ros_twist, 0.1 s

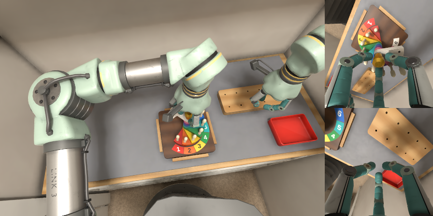R 512 -214 169, 0 0 -100, 26 -97 0, 18, tips 0 -17 147, 15 9 147, -15 8 146. L 457 32 192, 0 0 -100, 26 97 0, 32, tips 0 24 147, 21 -12 147, -21 -12 146. Base. Camera 241 81 683, 43 7 -90, 5 -100 -5

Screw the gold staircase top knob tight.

right_twist: {linear: {x: 0.000, y: 0.000, z: 0.000}, angular: {x: 0.00, y: 0.00, z: 0.00}}
right_gripper: {position: 0.019}
right_thumb: {thumb_x: 0.000, thumb_y: 0.000, thumb_z: 0.000}
right_index: {index_x: 0.000, index_y: 0.000, index_z: 0.000}
right_middle: {middle_x: 0.000, middle_y: 0.000, middle_z: 0.000}
left_twist: {linear: {x: 0.002, y: -0.003, z: 0.009}, angular: {x: 0.01, y: 0.01, z: -0.33}}
left_gripper: {position: 0.023}
left_thumb: {thumb_x: 0.000, thumb_y: -0.010, thumb_z: 0.000}
left_index: {index_x: -0.010, index_y: 0.010, index_z: 0.000}
left_middle: {middle_x: 0.010, middle_y: 0.000, middle_z: 0.000}
cmd_vel: {linear: {x: 0.000, y: 0.000}, angular: {z: 0.00}}
